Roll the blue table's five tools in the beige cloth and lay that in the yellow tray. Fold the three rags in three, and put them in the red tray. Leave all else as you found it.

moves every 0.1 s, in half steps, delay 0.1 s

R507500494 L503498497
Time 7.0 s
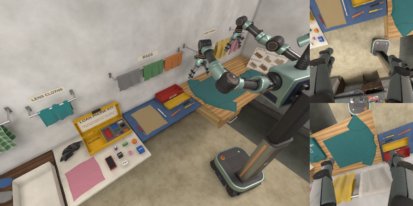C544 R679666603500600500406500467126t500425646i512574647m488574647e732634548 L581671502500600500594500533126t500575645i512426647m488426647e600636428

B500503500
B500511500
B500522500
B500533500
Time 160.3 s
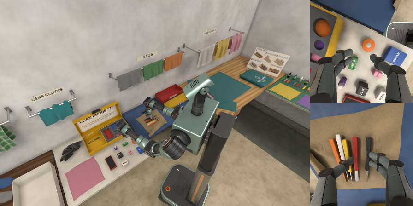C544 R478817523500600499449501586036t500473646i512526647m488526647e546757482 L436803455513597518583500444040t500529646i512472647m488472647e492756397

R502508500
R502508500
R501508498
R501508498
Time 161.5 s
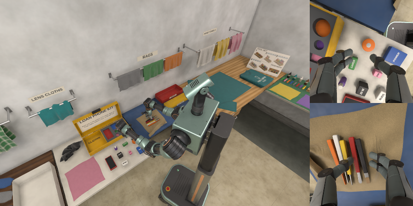C544 R478818524500600499449501586037t500473645i512526647m488526647e546757482 L436803455513597518583500444040t500529646i512472647m488472647e492756397

R505498495
R506498492
R508500490
R508502490
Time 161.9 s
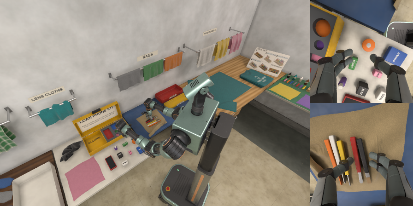C544 R479819522500600499449501586036t500473645i512526647m488526647e547758481 L436803455513597518583500444040t500529646i512472647m488472647e492756397

R506504492
R507504494
R505502495
hold
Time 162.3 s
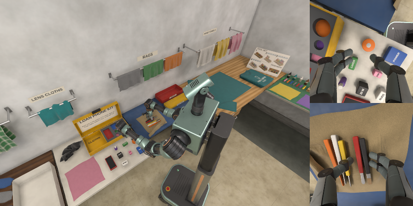C544 R480820521500600499449501586036t500473645i512526647m488526647e548759480 L436803455513597518583500444040t500529646i512472647m488472647e492756397

hold
hold
Rt500504500i500494500m500495500
R500498500
Rt500504500i500494500m500495500
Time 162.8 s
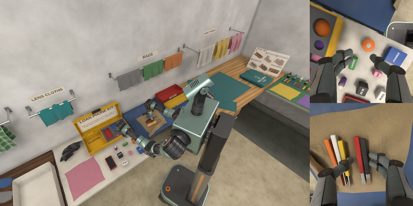C544 R480820521500600499449501586030t500475645i512522647m488523647e548759480 L436803455513597518583500444040t500529646i512472647m488472647e492756397

Rt500504501i500494500m500495500
Rt500504501i500494500m500495500
Rt500505500i500494500m500495500
Rt500502499i500498499m500499499
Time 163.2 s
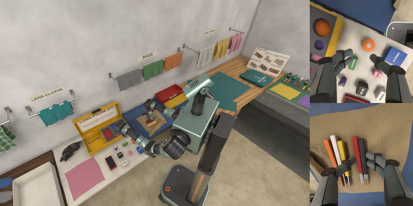C544 R480820521500600499449501586024t500478646i512517647m488520647e548759480 L436803455513597518583500444040t500529646i512472647m488472647e492756397

Rt500506498i500496498m500497499
Rt500509497i500494497m500494498
Rt500510496i500493497
Ri500492498m500493498
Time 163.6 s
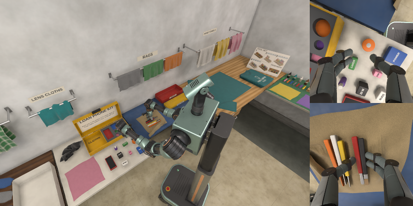C544 R480820521500600499449501586022t500479646i512517647m488519647e548759480 L436803455513597518583500444040t500529646i512472647m488472647e492756397

Ri500492498m500493498
Rt500509497
Ri500492497
hold
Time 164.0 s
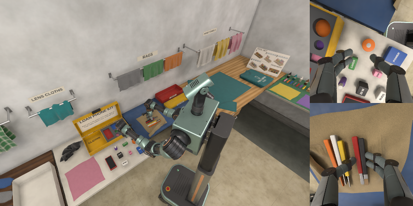C544 R480820521500600499449501586021t500480645i512517647m488519647e548759480 L436803455513597518583500444040t500529646i512472647m488472647e492756397

hold
hold
hold
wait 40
Rm500492497
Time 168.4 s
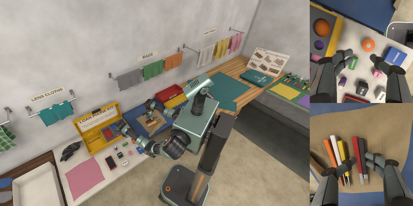C544 R480820521500600499449501586021t500479645i512517647m488519647e548759480 L436803455513597518583500444040t500529646i512472647m488472647e492756397

hold
Rm500493498
hold
hold
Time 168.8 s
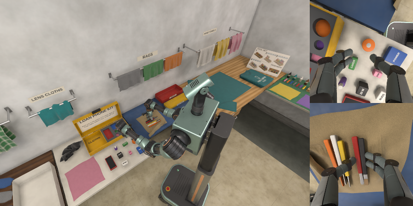C544 R480820521500600499449501586021t500479645i512517647m488519646e548759480 L436803455513597518583500444040t500529646i512472647m488472647e492756397

Rt500505499i500496499m500496499
Rt500501500i500499500m500499500
Rt500499500i500501500m500501500
Rt500498500i500503500m500503500
hold
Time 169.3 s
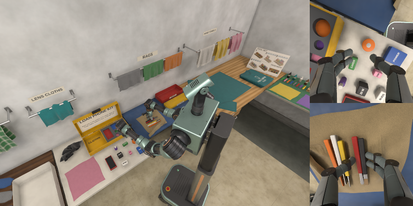C544 R480820521500600499449501586026t500477646i512519647m488521647e548759480 L436803455513597518583500444040t500529646i512472647m488472647e492756397

hold
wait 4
R503500497
R505502495
R506502492t500501500i500502500
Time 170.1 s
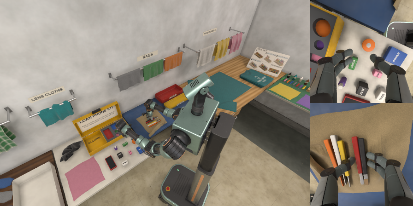C544 R480820521500600499449501586027t500476646i512520647m488522647e548759480 L436803455513597518583500444040t500529646i512472647m488472647e492756397

R506500490
R508498490
R510498489
R510498489
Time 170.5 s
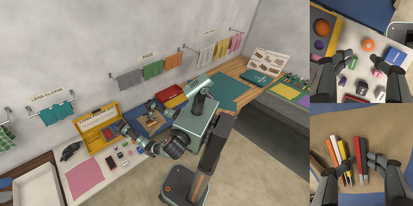C544 R481820519500600499449501586027t500478646i512522647m488522647e550760478 L436803455513597518583500444040t500529646i512472647m488472647e492756397

R507498488
R508498490
R508498490
R506498492
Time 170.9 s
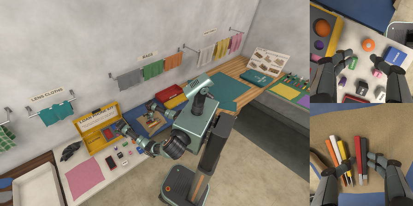C544 R483820518500600499449501586027t500478646i512522647m488522647e551761477 L436803455513597518583500444040t500529646i512472647m488472647e492756397

R504498493
hold
R503498497
hold
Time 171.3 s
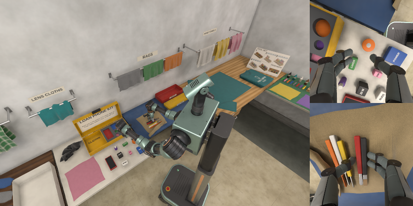C544 R483820517500600499449501586027t500478646i512522647m488522647e552762476 L436803455513597518583500444040t500529646i512472647m488472647e492756397

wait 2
Rt500506500i500494500m500495500
hold
Rt500506500i500494500m500495500
Rt500504498i500497498m500498499
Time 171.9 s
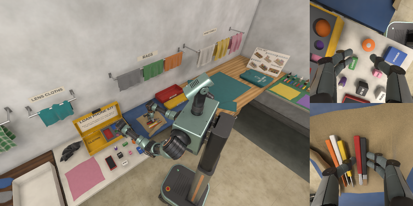C544 R483820517500600499449501586023t500480647i512519648m488520647e552762476 L436803455513597518583500444040t500529646i512472647m488472647e492756397

Rt500507497i500495498m500496498
Rt500511495i500492496m500493497
Rm500492497
Rt500511496i500491497
Rm500492498
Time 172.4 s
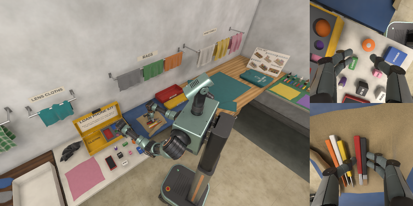C544 R483820517500600499449501586021t500481645i512519647m488520646e552762476 L436803455513597518583500444040t500529646i512472647m488472647e492756397

hold
hold
hold
hold
hold
hold
hold
hold
hold
hold
hold
hold
hold
hold
Rm500491497
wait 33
Rt500510497
hold
hold
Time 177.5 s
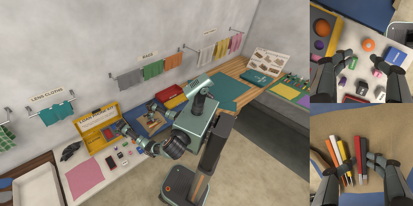C544 R483820517500600499449501586021t500481646i512519647m488519646e552762476 L436803455513597518583500444040t500529646i512472647m488472647e492756397

R502494500i500492498
R502490500t500511496
R502486500502500501500
R503482497
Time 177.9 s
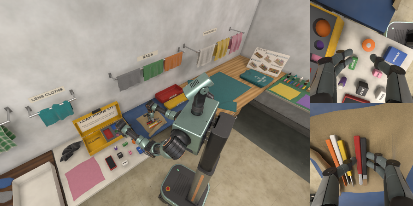C544 R483819517500600500449500586021t500481646i512519647m488519646e552762476 L436803455513597518583500444040t500529646i512472647m488472647e492756397

R506480492
R509478487500496500500
R514482482
R515488478500496500500
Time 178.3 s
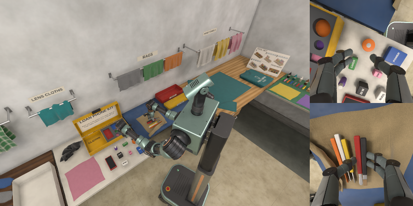C544 R485816515500600500448499585021t500481646i512519647m488519646e553763473 L436803455513597518583500444040t500529646i512472647m488472647e492756397

R517494477500496500500
R517496477500496500500
R517498477500496500500
R515500478500496500500
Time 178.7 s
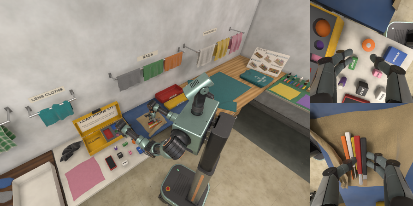C544 R488815511499600500446499584021t500481646i512519647m488519646e556765468 L436803455513597518583500444040t500529646i512472647m488472647e492756397

R514502480500496500500
R513502485
R510502489500498500500
R508502492
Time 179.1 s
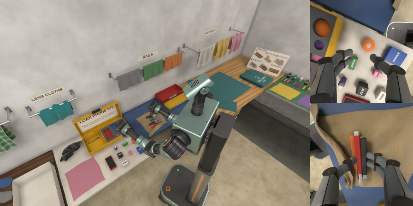C544 R491815507499600500444499583021t500481646i512519647m488519646e558766465 L436803455513597518583500444040t500529646i512472647m488472647e492756397

hold
hold
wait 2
R501500498
hold
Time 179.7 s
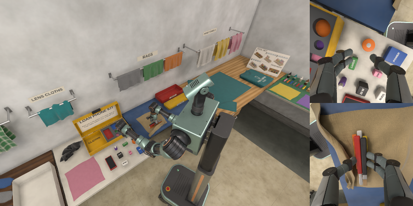C544 R491816506499600500444499583021t500481646i512519647m488519646e559767464 L436803455513597518583500444040t500529646i512472647m488472647e492756397

R501502498
R500502500
R502504500
R502502500
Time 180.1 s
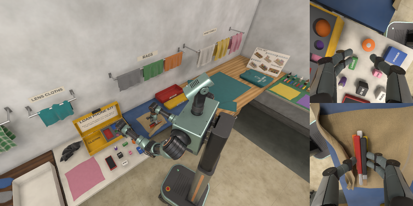C544 R491817506499600500444499583021t500481646i512519647m488519646e559767465 L436803455513597518583500444040t500529646i512472647m488472647e492756397

R502502500
hold
hold
hold
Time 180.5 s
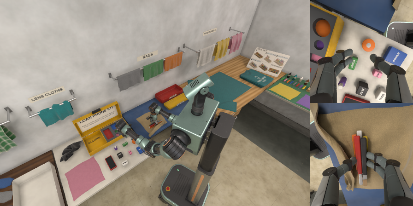C544 R491817507499600500444499583021t500481646i512519647m488519646e559767465 L436803455513597518583500444040t500529646i512472647m488472647e492756397

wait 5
R501498498t500506498i500495499m500495499
Rt500501500i500499500m500499500
Rt500499500i500501500m500501500
Rt500497500i500503500m500503500
Rt500496500i500504500m500504500
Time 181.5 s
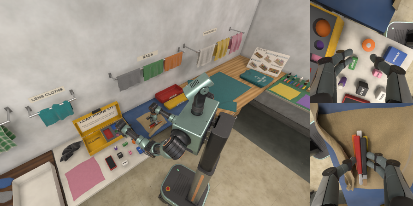C544 R491817506499600500444499583025t500479646i512521647m488521647e559767464 L436803455513597518583500444040t500529646i512472647m488472647e492756397

Ri500504500m500504500
Rt500497500i500502500m500501500
hold
Ri500500499
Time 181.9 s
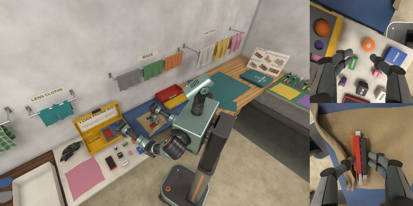C544 R491817506499600500444499583032t500475646i512524646m488524647e559767464 L436803455513597518583500444040t500529646i512472647m488472647e492756397

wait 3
R502490500500498500500
R502482500
R500474500499496502500
R502466501497494503500
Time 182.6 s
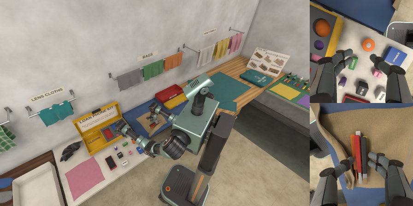C544 R491814506499600500442499582032t500475646i512524646m488524647e559766465 L436803455513597518583500444040t500529646i512472647m488472647e492756397

R502456508495488505500
R501452514494480508500
R503460522496478507500
R502472524498482507500
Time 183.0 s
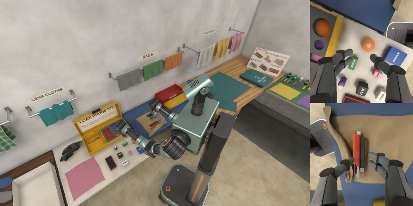C544 R491807508495600496434499575032t500475646i512524646m488524647e559766470 L436803455513597518583500444040t500529646i512472647m488472647e492756397

R501484522497486505500
R502492516497490503500
R502496508499494502500
hold
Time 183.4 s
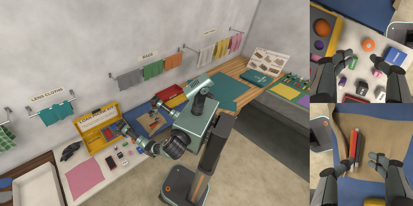C544 R491804513492600494428499569032t500475646i512524646m488524647e560766475 L436803455513597518583500444040t500529646i512472647m488472647e492756397

hold
hold
R502498500
B498500496
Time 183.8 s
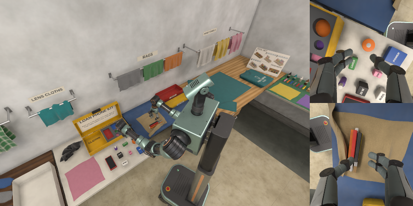C544 R491804513492599494427498569032t500475646i512524646m488524647e560766475 L436803455513597518583500444040t500529646i512472647m488472647e492756397

B492501484
B483503467
B474505450
B468506438
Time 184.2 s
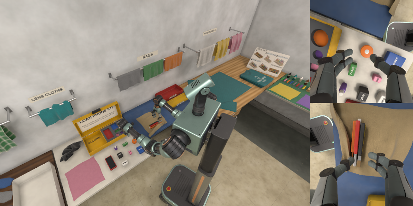C544 R505804516492600494433499575032t500475646i512524646m488524647e572766471 L445804462515597517578499437040t500529646i512472647m488472647e496756399

B465507433
B464507431
B467506435
B472505442
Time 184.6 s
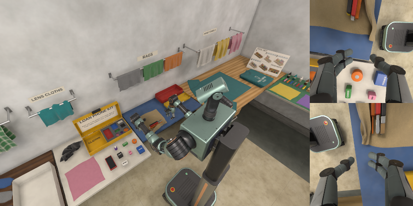C544 R544804514490599497451498587032t500475646i512524646m488524647e596766459 L473803476517598514563500422040t500529646i512472647m488472647e508756403

B479504457
B487503474
hold
hold
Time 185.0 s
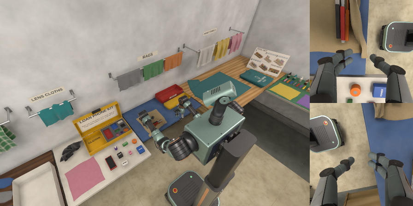C544 R554804513490599497457498590032t500475646i512524646m488524647e605766452 L482803478518598512557500418040t500529646i512472647m488472647e513756404

hold
hold
hold
hold
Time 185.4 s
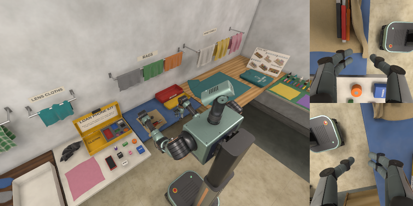C544 R554804513490599497457498590032t500475646i512524646m488524647e605766452 L481803479518597512557499418040t500529646i512472647m488472647e513756404

hold
hold
hold
hold
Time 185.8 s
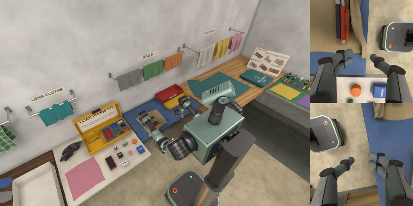C544 R554804513490599497457498590032t500475646i512524646m488524647e605766452 L481803479519597512557499418040t500529646i512472647m488472647e513756404

R493498498t500501499i500499500 L501498498t500498500i500502500m500503500
R485498496500498500500 Lm500503499
R474498496500496500500t500501500 L501500498t500493498i500506498m500506498
R466500496500494500500 L501502498498500500500t500498499i500502499m500502499
